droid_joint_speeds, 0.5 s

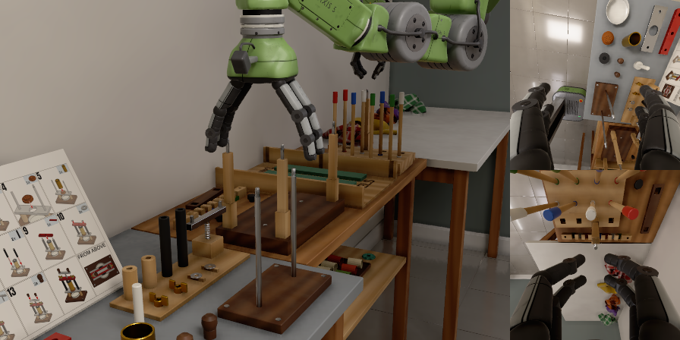R joints 38 45 13 58 119 134 87, 536 -609 1066, 1 -25 -97, 100 3 0, 27, tips 18 -21 147, 18 22 147, -18 22 147, -18 -22 147. L joints 70 14 72 31 108 161 -135, 253 666 1109, 0 0 -100, 99 11 0, 126, tips 18 74 147, 18 -74 147, -18 -74 147, -18 74 147. Torso joints 804. Base. Camera -150 1404 1301, 48 -84 -26, -87 -49 -2

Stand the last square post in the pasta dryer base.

[0.03, 0.04, -0.09, -0.04, 0.11, -0.15, 0.12, 0.78, 0.000, 0.000, 0.000, 0.000, 0.000, 0.000, 0.000, 0.000, 0.000, 0.000, 0.000, 0.000, 0.00, 0.00, 0.01, 0.00, 0.00, 0.00, 0.00, 0.00, 0.000, 0.000, 0.000, 0.000, 0.000, 0.000, 0.000, 0.000, 0.000, 0.000, 0.000, 0.000, 0.000, 0.000, 0.000, 0.000]
